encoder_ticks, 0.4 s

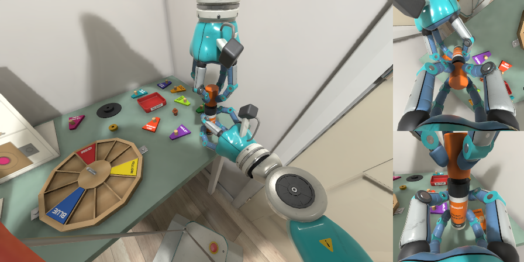R joints -5 -5 -36 92 -121 20 -112, 385 91 873, 61 78 -13, 51 -51 -70, 36, tips 0 -25 122, 25 0 122, 0 25 122, -26 0 122. L joints 78 39 -83 108 -98 77 -112, 388 97 946, -1 -3 -100, -96 28 0, 20, tips 0 17 121, 17 0 121, 0 -17 121, -17 0 121. Torso joints 517. Base. Head 23 49. Camera 148 30 1108, 61 26 -75, 39 -92 0
1995,1996,1638,3097,668,2271,777,36,0,-25,122,25,0,122,0,25,122,-26,0,122,2941,2494,1104,3277,938,2925,776,20,0,17,121,17,0,121,0,-17,121,-17,0,121,517,0,0,2048,2309,2602

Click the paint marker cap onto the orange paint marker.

1995,1995,1638,3097,667,2272,778,22,0,-5,112,-7,7,102,3,-7,102,5,7,103,2931,2488,1096,3269,926,2916,775,5,0,-6,106,-16,0,95,0,16,96,18,0,95,517,0,0,2048,2308,2602
